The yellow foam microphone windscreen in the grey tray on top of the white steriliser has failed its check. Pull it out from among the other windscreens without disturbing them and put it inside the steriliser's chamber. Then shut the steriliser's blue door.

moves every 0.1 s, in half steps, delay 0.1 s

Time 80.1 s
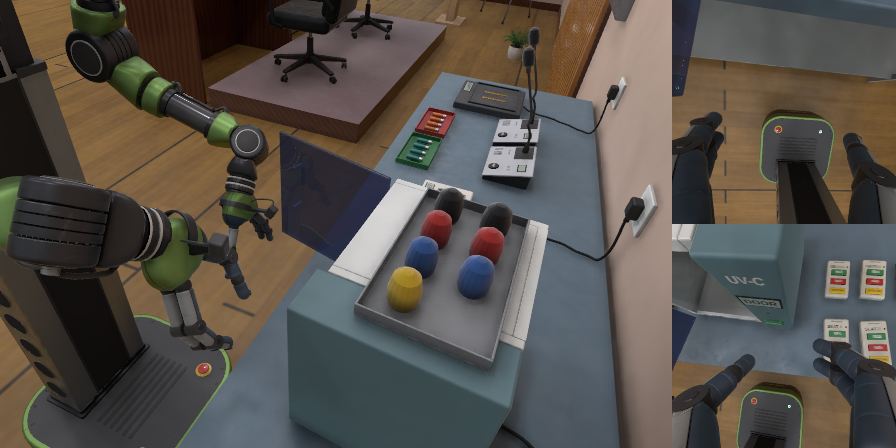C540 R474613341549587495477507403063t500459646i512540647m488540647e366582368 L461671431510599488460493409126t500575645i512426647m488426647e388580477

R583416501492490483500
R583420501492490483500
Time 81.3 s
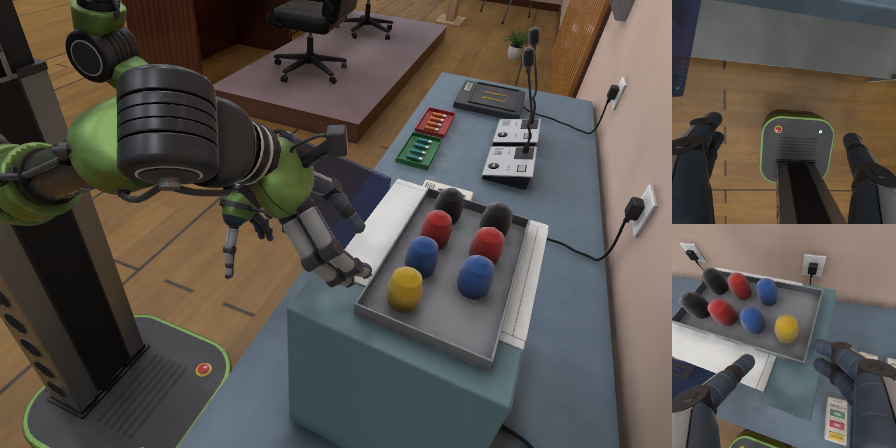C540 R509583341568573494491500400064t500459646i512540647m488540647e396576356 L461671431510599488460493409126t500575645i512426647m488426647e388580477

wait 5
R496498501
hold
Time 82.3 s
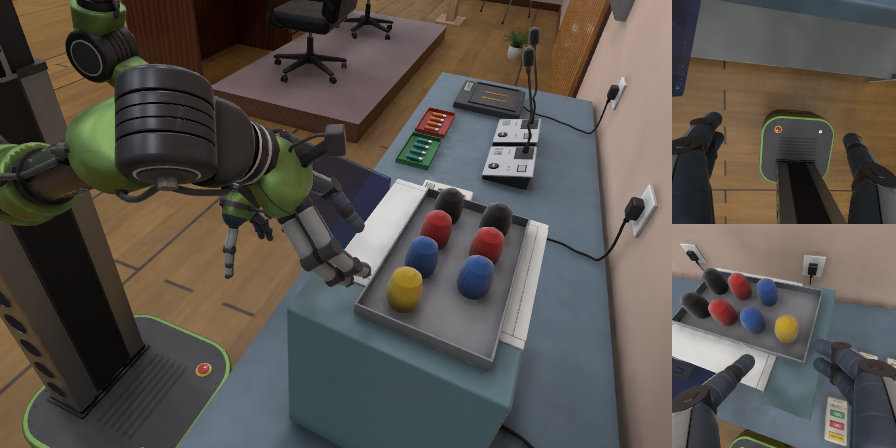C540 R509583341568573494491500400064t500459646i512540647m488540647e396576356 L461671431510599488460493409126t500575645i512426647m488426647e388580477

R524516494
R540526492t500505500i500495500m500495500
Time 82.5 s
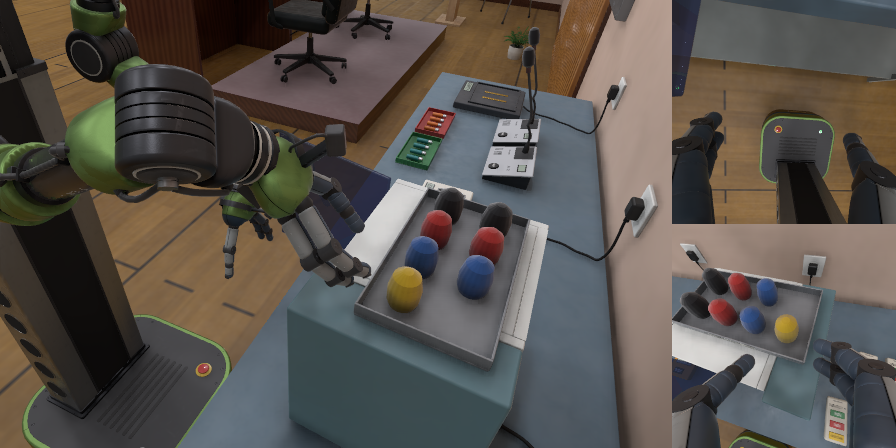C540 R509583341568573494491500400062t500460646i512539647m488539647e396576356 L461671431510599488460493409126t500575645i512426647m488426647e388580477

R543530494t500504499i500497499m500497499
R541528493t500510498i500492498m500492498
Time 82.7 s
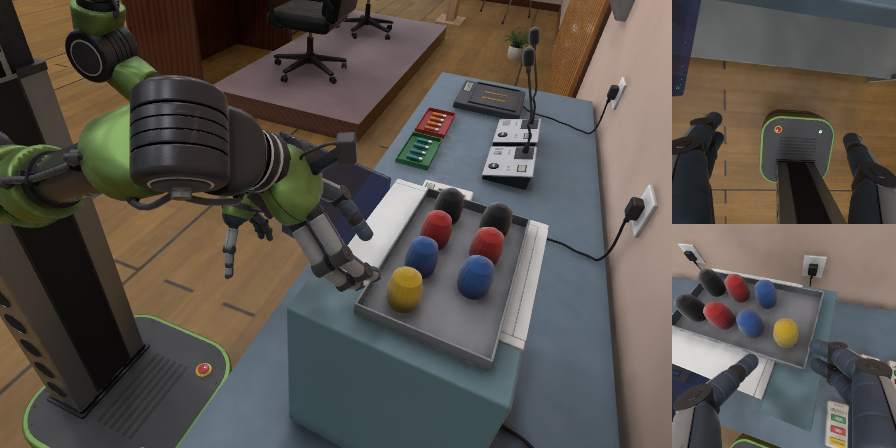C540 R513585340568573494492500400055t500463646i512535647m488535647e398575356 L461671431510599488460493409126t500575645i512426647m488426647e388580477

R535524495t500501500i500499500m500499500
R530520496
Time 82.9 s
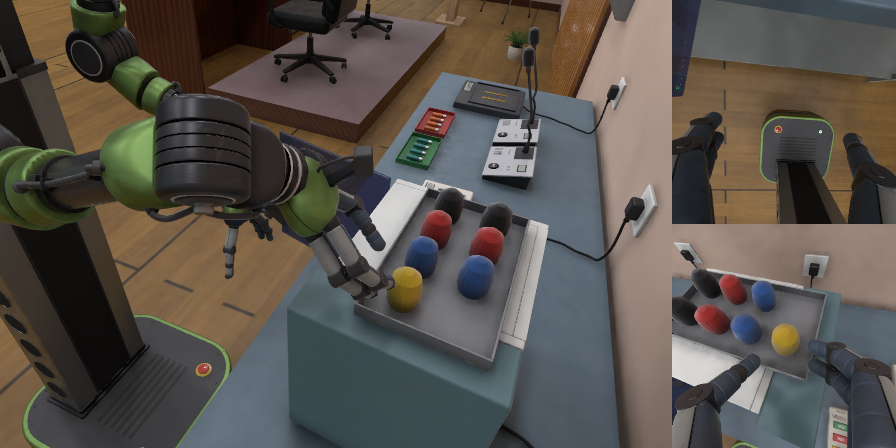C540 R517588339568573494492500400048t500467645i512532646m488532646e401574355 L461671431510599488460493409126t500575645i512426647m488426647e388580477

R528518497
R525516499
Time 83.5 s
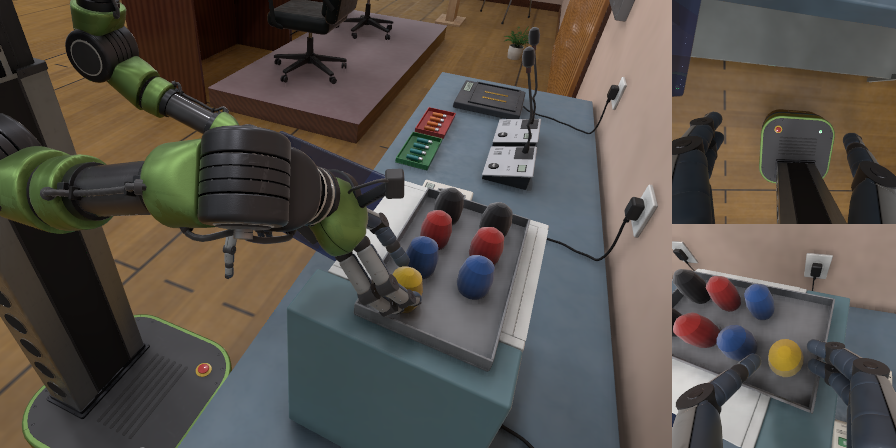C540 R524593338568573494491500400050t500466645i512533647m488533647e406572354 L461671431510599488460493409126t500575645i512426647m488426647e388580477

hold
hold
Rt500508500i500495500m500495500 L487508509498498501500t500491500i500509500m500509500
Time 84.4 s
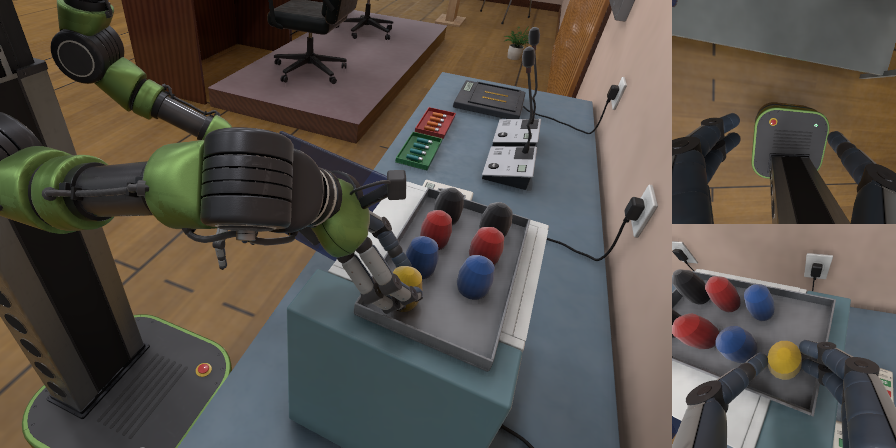C540 R524593338568573494491500400033t500475645i512524647m488525647e406571354 L452678441506598479466483408092t500555646i512446647m488446647e383579473

R498496499t500521492i500486495m500484495 L518490605479478509500t500489500i500511500m500511500
R494484500t500512496i500491498m500490497 L549468599481478507500t500489500i500511500m500511500
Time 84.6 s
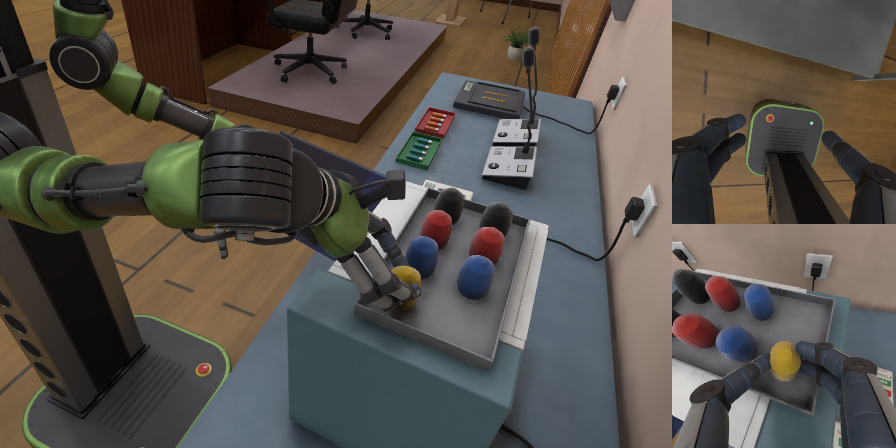C540 R524593338568573494491500400019t500483643i512519645m488520645e406571354 L450679450504596473472475407079t500549646i512452647m488452647e384579466

R485468502t500504500i500496500m500494499 L566454589484480506500t500497500i500503500m500503500
R474454505t500501501i500498500m500497500 L578444578486482506500t500486498i500511499m500511499
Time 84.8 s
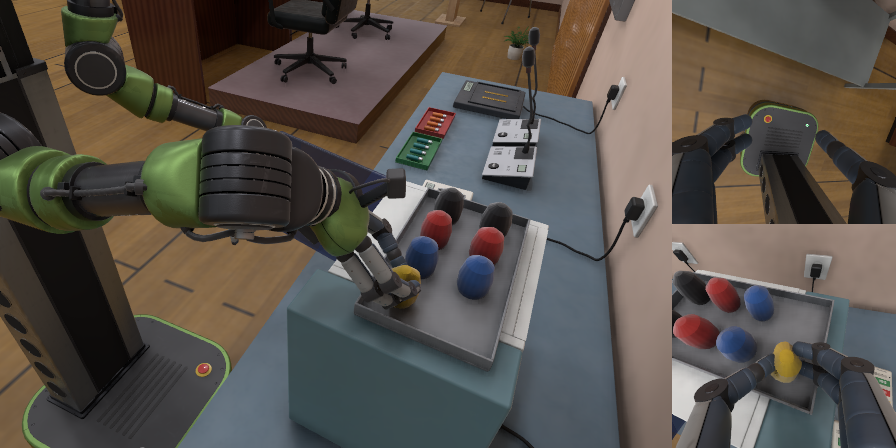C540 R524592338568573494492500400015t500486642i512518645m488519645e406571354 L455676458504594467479469407066t500542646i512459647m488459647e390580462

R464446509500502500500t500500501i500499500m500498500 L581438567486482504500t500497499i500503499m500503499
R449452519500506500500t500500501i500499500m500498500 L584432557487482503500t500485497i500512498m500512498
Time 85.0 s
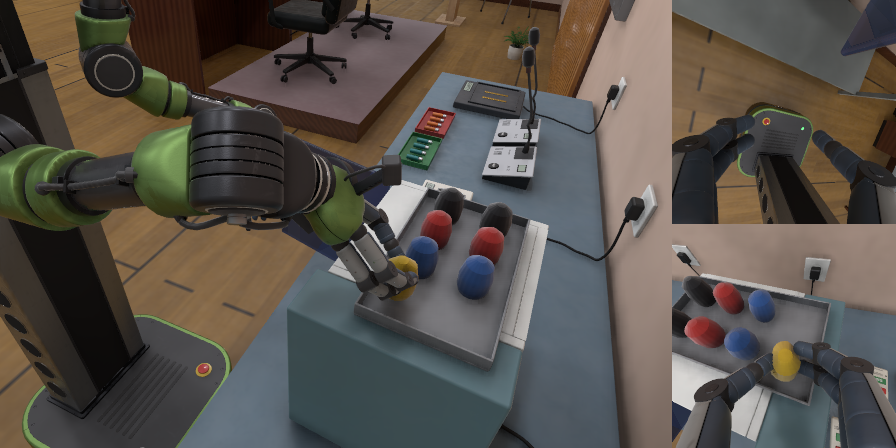C540 R522588339568573494492500400019t500484644i512519645m488520646e405572354 L462671464505593463484464408056t500537645i512463647m488463647e396581463

R440466537500510500500i500500501 L587428545487480503500t500504500i500498500m500498500
R440488566500512500500t500501500m500498500 L587424537487480501500t500505501
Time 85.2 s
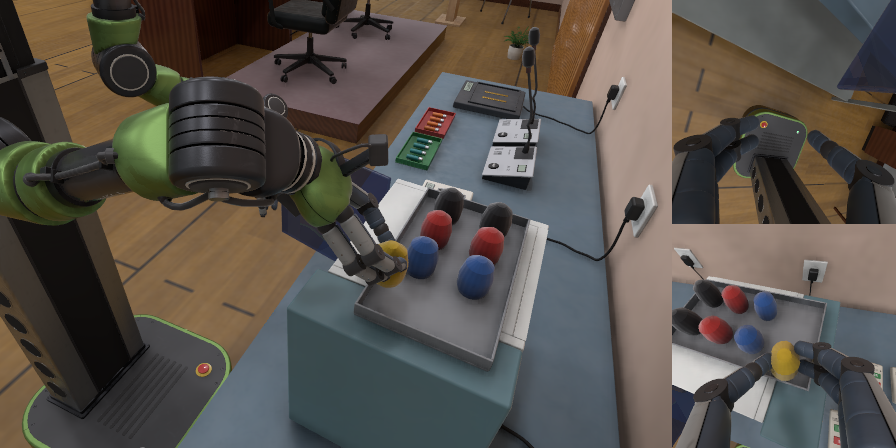C540 R518584340568573493490500401021t500482645i512520646m488521646e403573354 L469665469506591460490460409047t500532644i512467646m488467646e401582466

R448508595500514500500 L588422527487480501500
R456520612500514500500t500501500m500498500 L584420518485478500500
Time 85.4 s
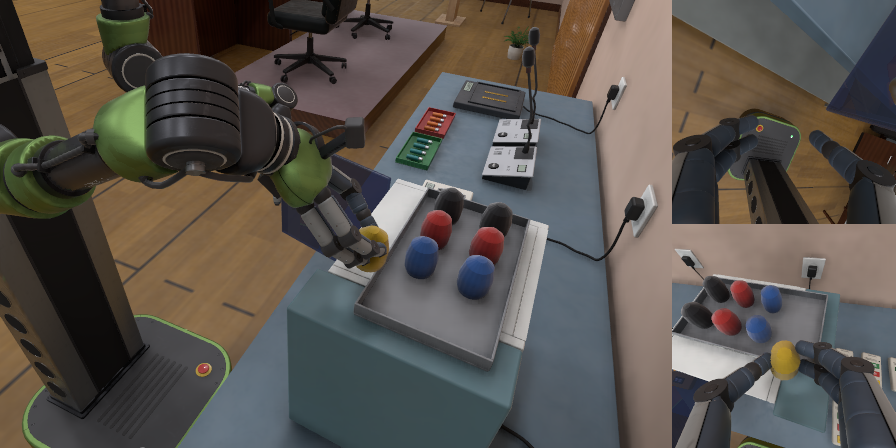C540 R513583346568573490486500401023t500481645i512521647m488521647e398575358 L477659472508590457495457410057t500538645i512463646m488463646e405582468

R458524619500516500500 L583416507485478500500
R458524619500514500500i500499499 L580414496484476498500
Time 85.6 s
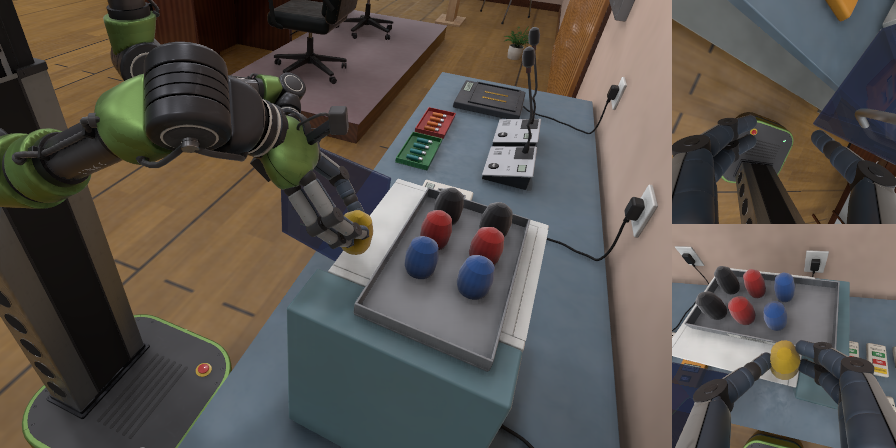C540 R509585356567573487481500402024t500480646i512521647m488522647e392578362 L484652473511588454501453412059t500539645i512462646m488462646e409582471

R457524615500514500500 L576412482485474496500
R460522603501512498500 L569410468483472495500
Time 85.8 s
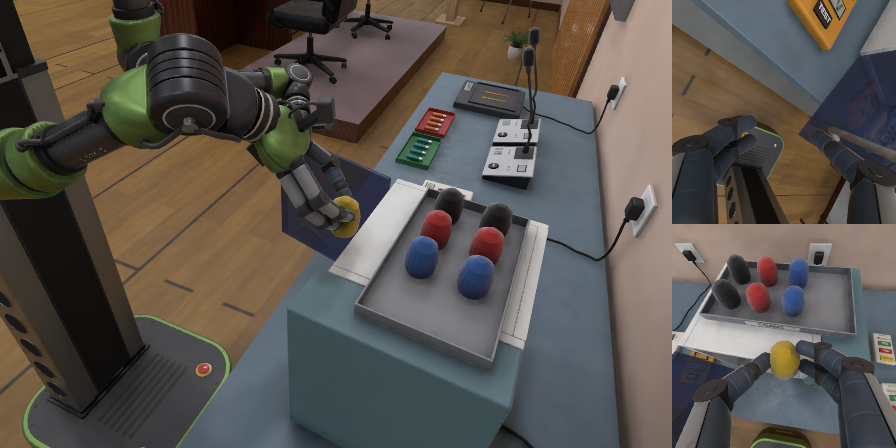C540 R506587366566573484477499403025t500480646i512521647m488522647e387580366 L492645473515586451507450414059t500539646i512462646m488462646e411582472

R466518590501510498500 L559410452483472495500
R473514567502508499500m500498499 L549412437483472495500
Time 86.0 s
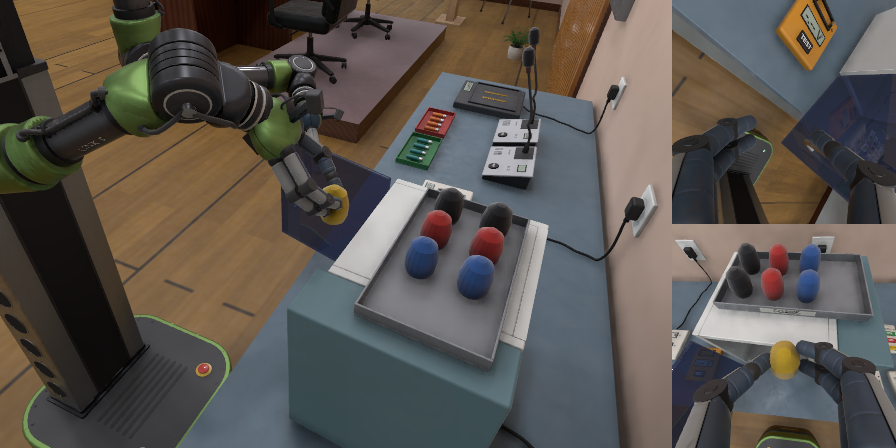C540 R503589375566573481473499404025t500480646i512522646m488522647e382581369 L498637470520583448514446417060t500539646i512462646m488462646e411582472

R481510546 L538416425481470493500
R489506526 L528420414481470493500
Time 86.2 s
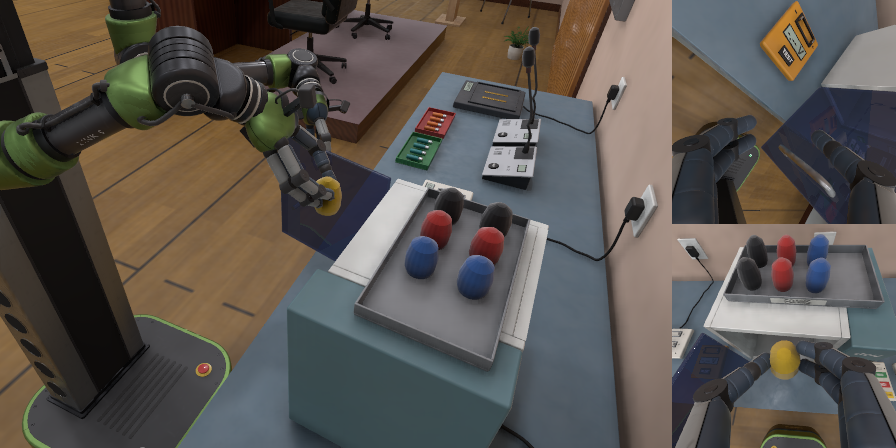C540 R501590381566573480471500404025t500480646i512522646m488522647e379581370 L502630465525581446520442421060t500539646i512462646m488462646e409582471

R493500510500502500500 L517426409482470491500
L509436411482472491500
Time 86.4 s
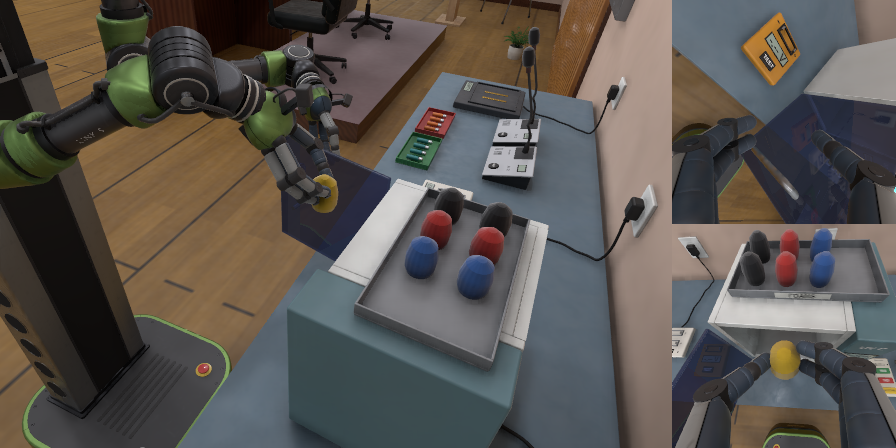C540 R500591383565573480470500405025t500480646i512522646m488523647e378581370 L505623457531577445525437427060t500539646i512462646m488462646e405582469

L504446420484476491500
R498498499i500498500 L501460438487482494500
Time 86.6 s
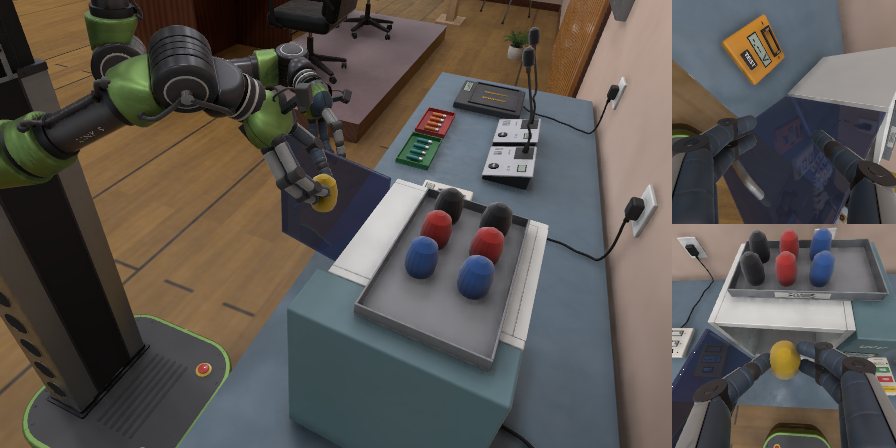C540 R500591383565573479470500405025t500480646i512522646m488523647e378581370 L506617449537574444530433432060t500539646i512462646m488462646e399582467

L498472456491488495500
L496484476495492496500
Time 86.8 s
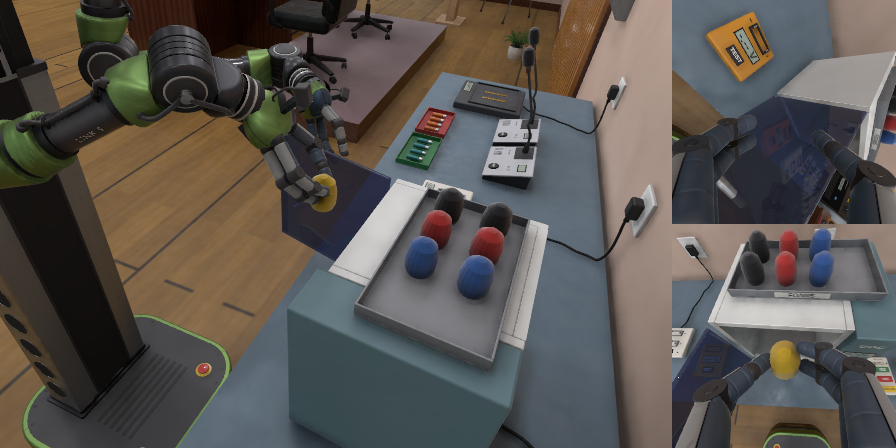C540 R500591383565573479470500405025t500480646i512522647m488523647e378581370 L507614444541571443532430436060t500539646i512462646m488462646e395581467

hold
hold
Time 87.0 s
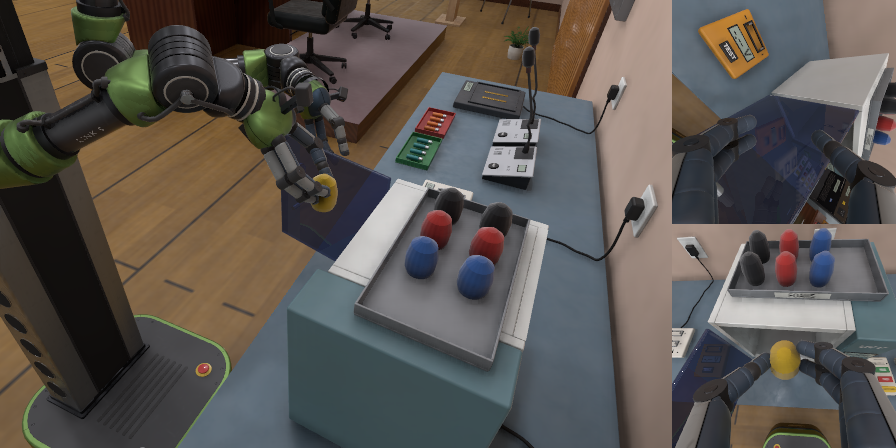C540 R500591383565573479470500405025t500480646i512522647m488523647e378581370 L507613442543570443533429438060t500539646i512462646m488462646e393581467

hold
hold
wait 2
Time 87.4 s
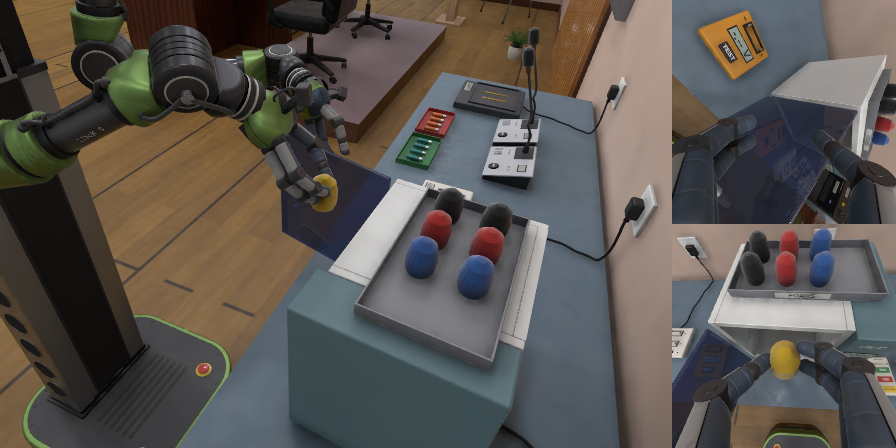C540 R500591383565573479470500405025t500480646i512522647m488523647e378581370 L507613442544570443533429438060t500539646i512462646m488462646e392581467

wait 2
R498502499 L496498499
R498510499e500510500 L496496499e500510500
R498520499e500522500 Le500522500
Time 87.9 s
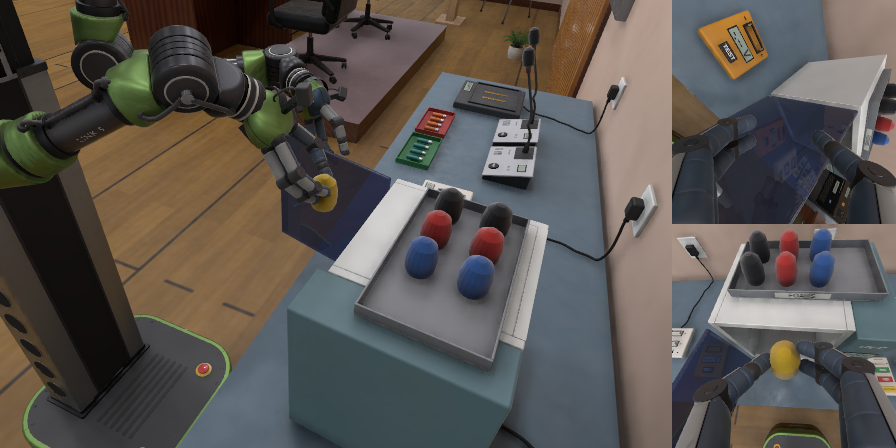C540 R500591383565573479470500405025t500480646i512522647m488523647e378581370 L507613442544570443533429438060t500539646i512462646m488462646e392581467

R496530499e500534500 Le500534500
R496534501e500538500 L498498499e502540501
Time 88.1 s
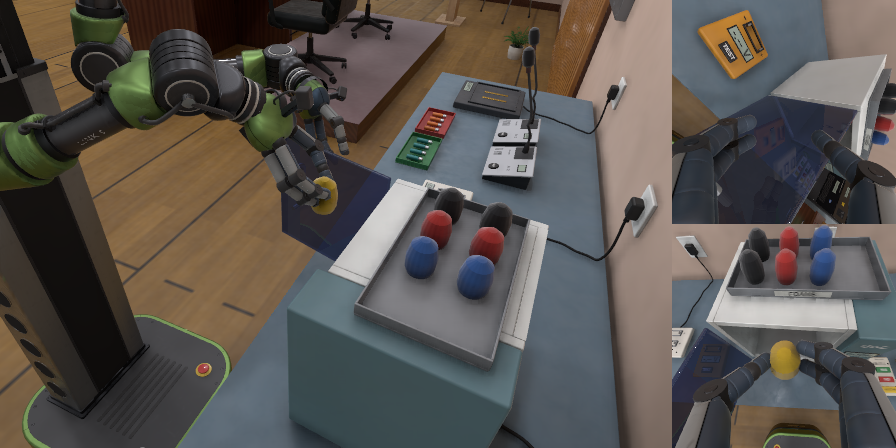C540 R500593383565573479470500405025t500480646i512522647m488523647e378583370 L506612442544570443533429438060t500539646i512462646m488462646e392582467

R498536501e500540500 Le502540501
R498534501e502536501 L498498499e502536501
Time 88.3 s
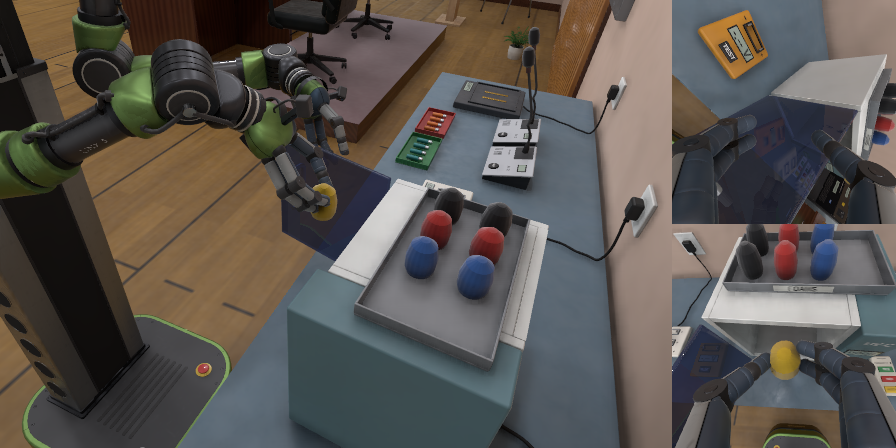C540 R500596383565573479470500405025t500480646i512522647m488523647e378586370 L506613442544570443533429438060t500539646i512462646m488462646e392585467

R498526499e502528501 L498500499e502528501
R498516499e500516500 Le502518501
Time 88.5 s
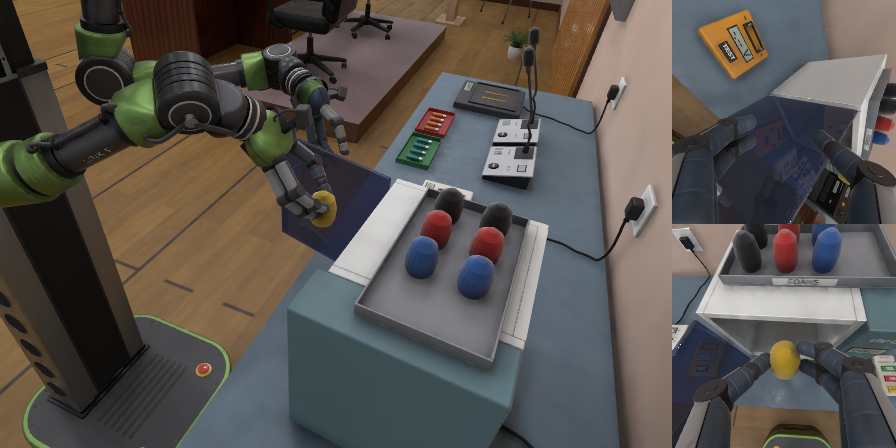C540 R500599383565573479470500405025t500480646i512522647m488523647e378589370 L506612442544570443533429438060t500539646i512462646m488462646e392589467

hold
R498500499
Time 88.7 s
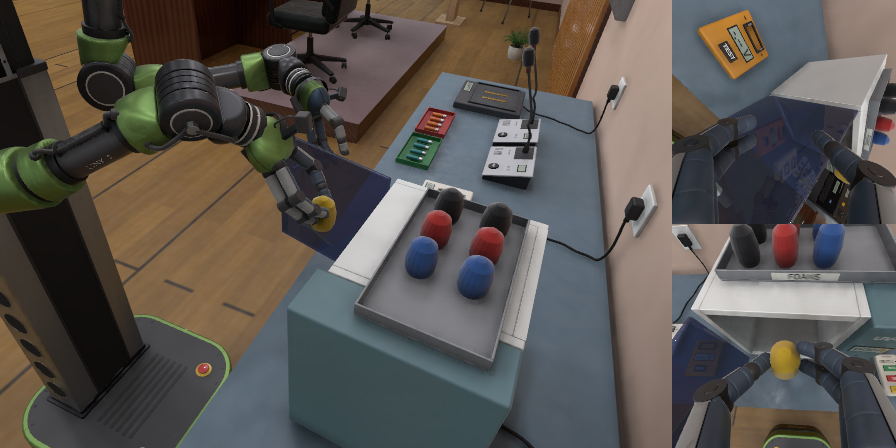C540 R500601383565573479470500405025t500480646i512522647m488523647e378591370 L507613442544570443533429438060t500539646i512462646m488462646e392591467

hold
hold
R498516499 Lt500493500i500507500m500507500
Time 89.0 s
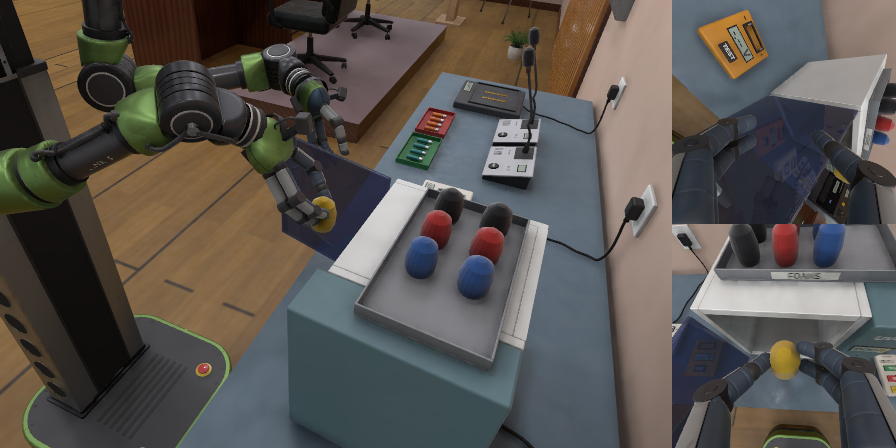C540 R500601383565573479470500405025t500480646i512522647m488523647e378591370 L507613442544570443533429438060t500539646i512462646m488462646e392591467

R499536502 Lt500488500i500512500m500512500
R503564503 Lt500488500i500512500m500512500
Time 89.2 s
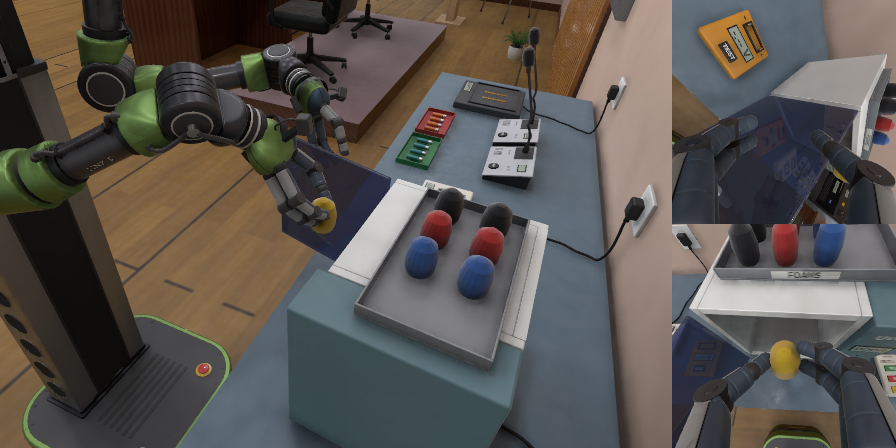C540 R500602383565573479470500405025t500480646i512522647m488523647e378591370 L507613442544570443533429438053t500536646i512465646m488465646e392591467

R505584505 Lt500488500i500512500m500512500
R507604506 Lt500488500i500512500m500512500
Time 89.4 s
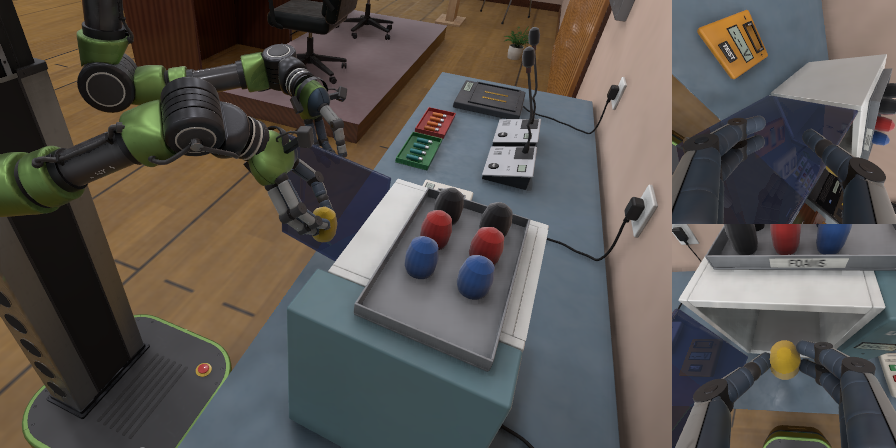C540 R501608384565573479470500405025t500480646i512522647m488523647e377592370 L507613442544570443533429438037t500528646i512473646m488473646e392591467

R509616507 Lt500496499i500502500m500502500
R510622507 Lt500487495i500510497m500510497
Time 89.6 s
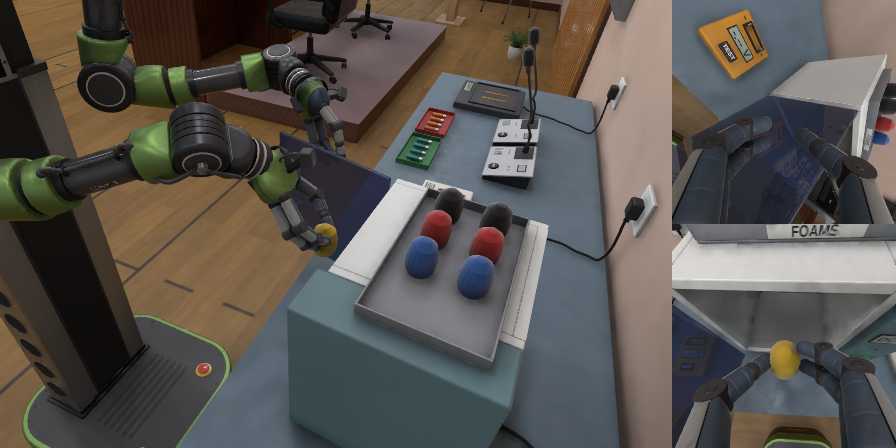C540 R501617384565573479470500405025t500480646i512522647m488523647e375592370 L507613442544570443533429438023t500520646i512480646m488480646e392591467

R513622506 Lt500498500i500501500m500501500
R523618500 Lt500489497i500509498m500509498
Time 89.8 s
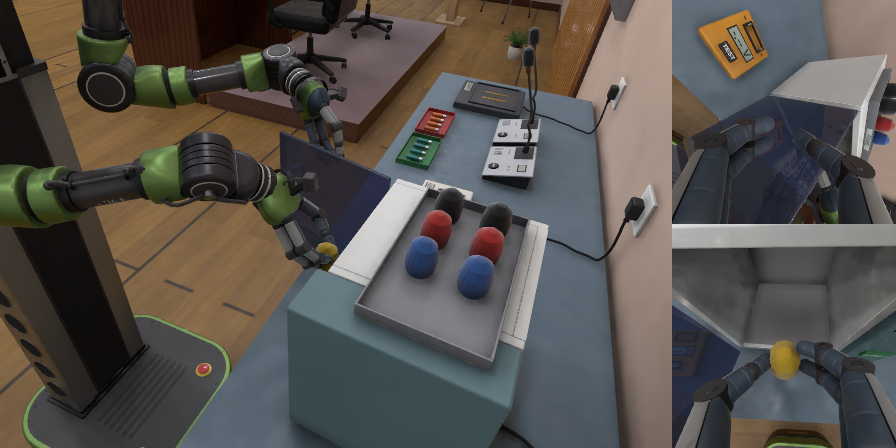C540 R503628385565573479470500405025t500480646i512522647m488523647e375592370 L507613442544570443533429438015t500515643i512483645m488483645e392591467

R537610494 Lt500503502i500500501m500500501
R554590484 Lt500496499i500504499m500504499
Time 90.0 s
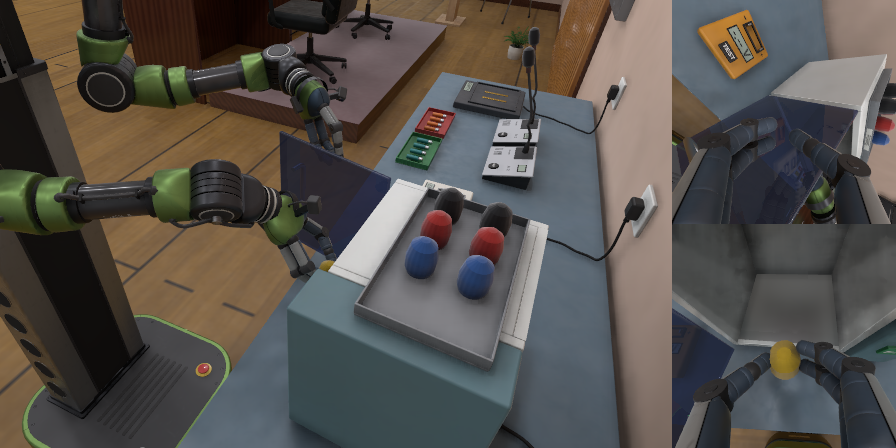C540 R505638385565573479470500405025t500480646i512522647m488523647e376592370 L506613442544570443533429438009t500512643i512486645m488486645e392591467

R571568476 Lt500505502i500498501m500498501
R583544470 Li500498501m500498501
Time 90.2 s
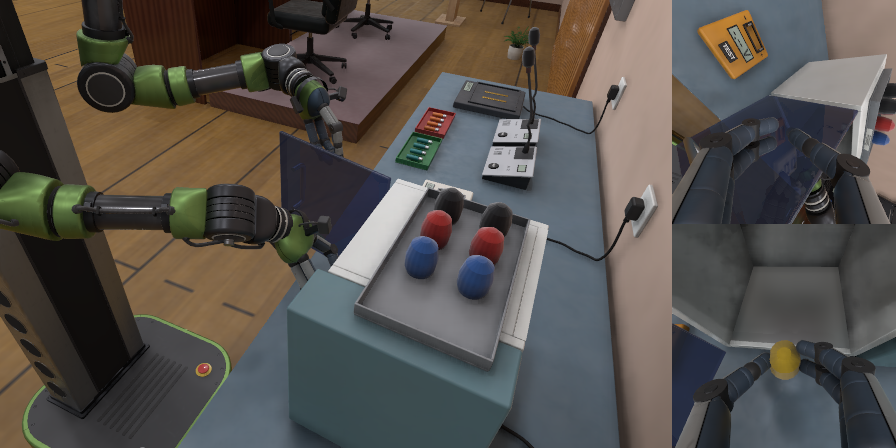C540 R510646383565573479469500405025t500480646i512522647m488523647e382591371 L507613442544570443533429438009t500513644i512486645m488486645e392591467

R588530467
R586518466 Li500499501m500499501
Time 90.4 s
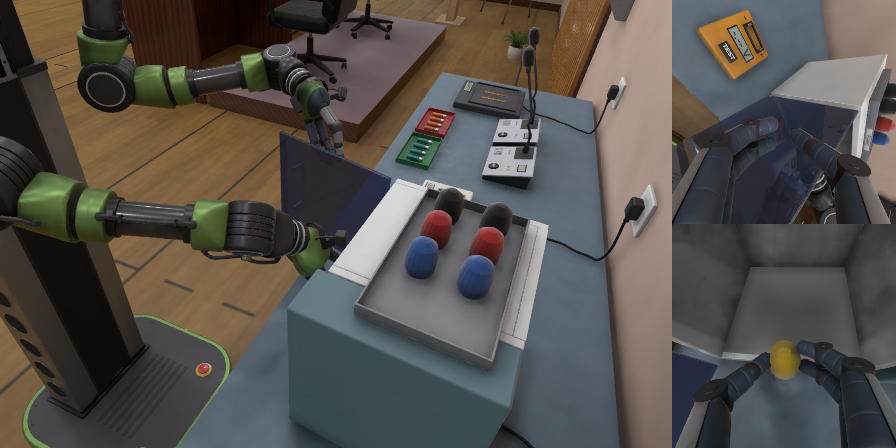C540 R518650381565573479470500405025t500480646i512522647m488523647e390589371 L507613442544570443533429438014t500516645i512485646m488485646e392591467

R577514470
R559514475
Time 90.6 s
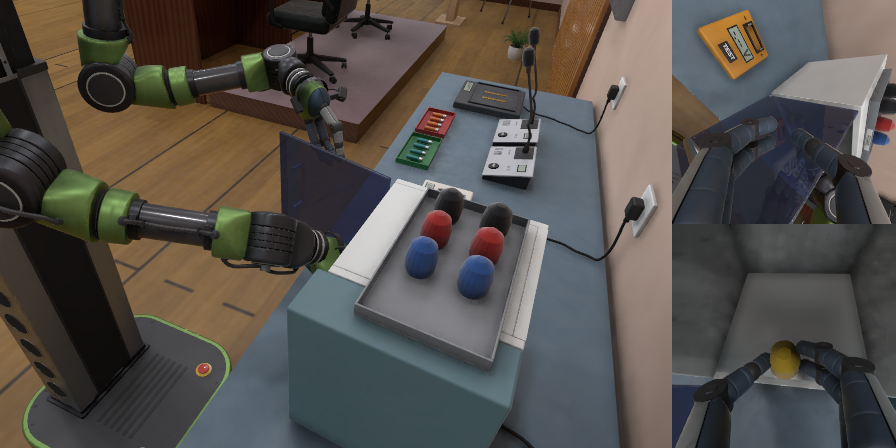C540 R525652378565573479470500405025t500480646i512522647m488523647e399586370 L507613442544570443533429438015t500517645i512484647m488484647e392591467

R540518482
R522522490
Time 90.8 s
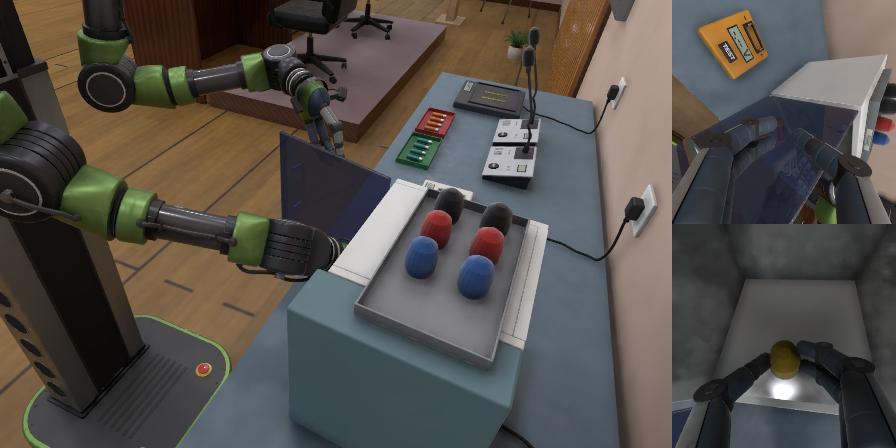C540 R531653376565573479470500405025t500480646i512522647m488523647e406583370 L507613442544570443533429438016t500517645i512484647m488484647e392591467

R510522494
R503514497
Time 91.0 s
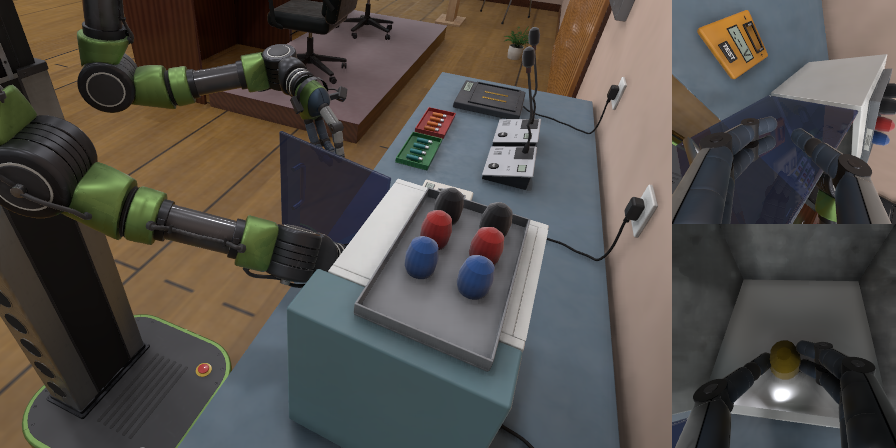C540 R533655375565573479470500405025t500480646i512522647m488523647e411580369 L507613442544570443533429438016t500517645i512484647m488484647e392591467

R501506498
hold
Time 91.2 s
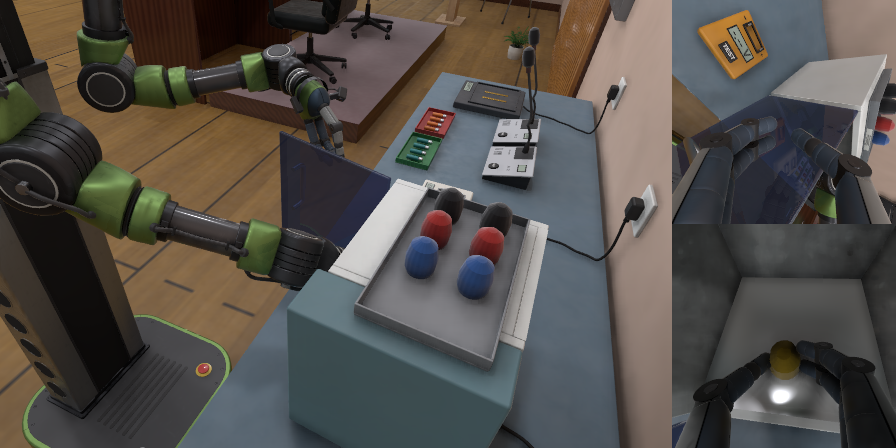C540 R533657375565573479470500405025t500480646i512522647m488523647e413579369 L507613442544570443533429438016t500517645i512484647m488484647e392591467

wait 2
Rt500500499i500499500m500499500
Rt500494500i500505500m500504500
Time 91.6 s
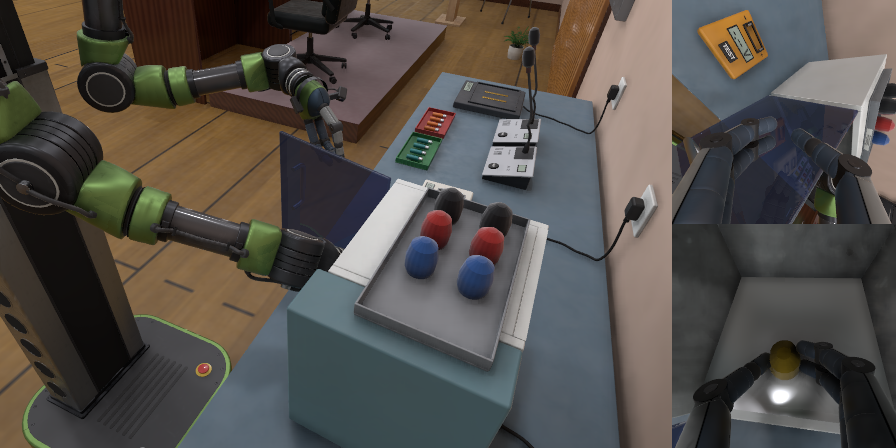C540 R533657375565573479470500405025t500480646i512522647m488523647e413579369 L507613442544570443533429438016t500517645i512484647m488484647e392591467

Rt500488500i500511500m500510500
Rt500487500i500512500m500511500
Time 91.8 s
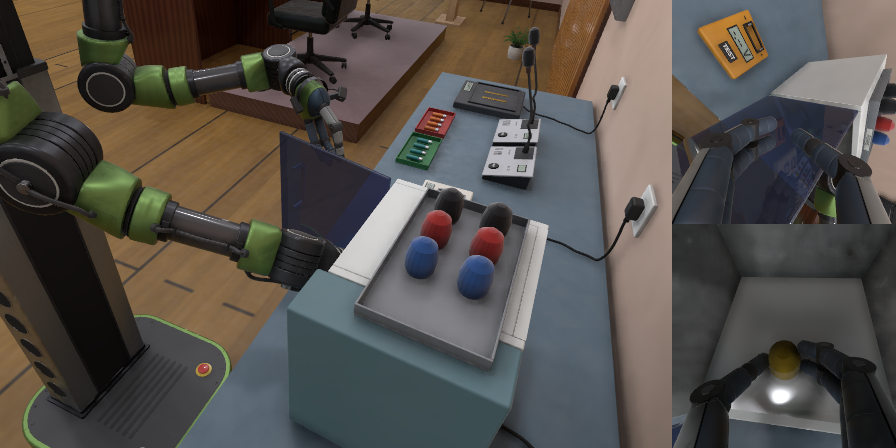C540 R533657375565573479470500405032t500476646i512524647m488525647e413579369 L507613442544570443533429438016t500517645i512484647m488484647e392591467

hold
hold
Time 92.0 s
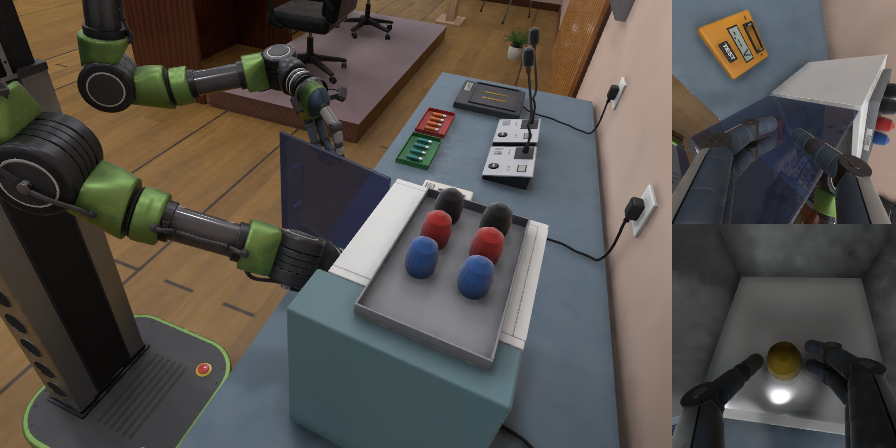C540 R533657375565573479470500405048t500467646i512532647m488532647e413579369 L507613442544570443533429438016t500517645i512484647m488484647e392591467

hold
hold
R491494504
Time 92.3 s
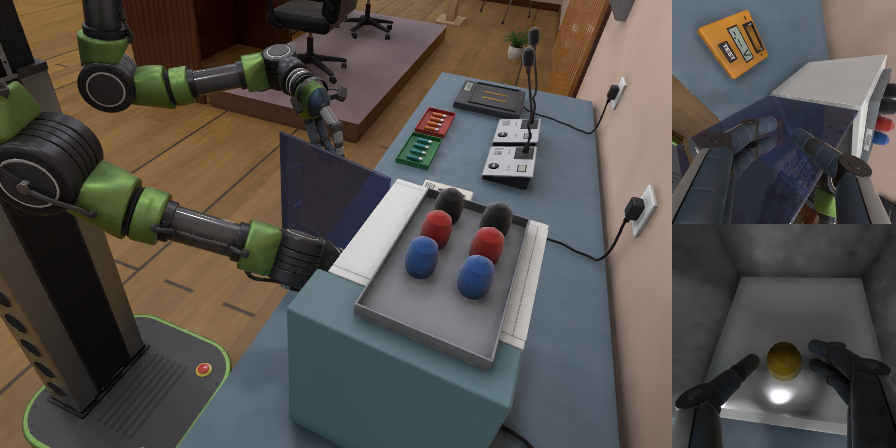C540 R533657375565573479470500405053t500464646i512534647m488535647e413579369 L507613442544570443533429438016t500517645i512484647m488484647e392591467

R477486508
R456478515
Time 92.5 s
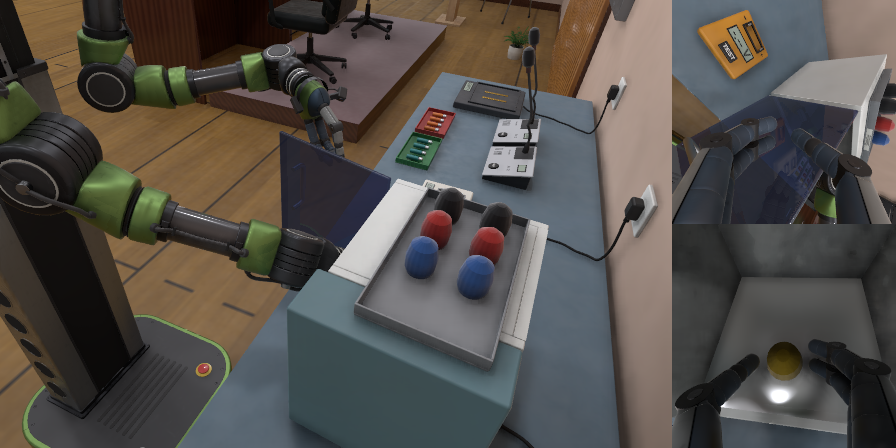C540 R533657375565573479470500405053t500464646i512535647m488535647e413579369 L507613442544570443533429438016t500517645i512484647m488484647e392591467

R438468520
R420466525
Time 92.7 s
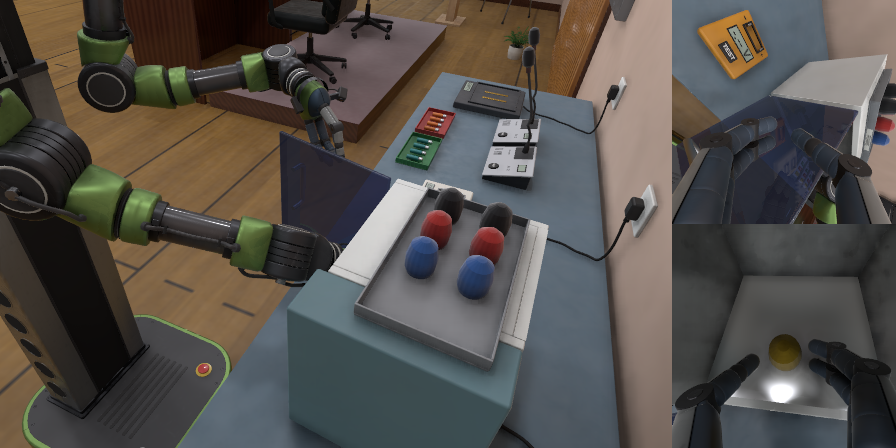C540 R529655376565573479470500405053t500464646i512535647m488535647e408582370 L507613442544570443533429438016t500517645i512484647m488484647e392591467

R404466529499500498500
R392468530
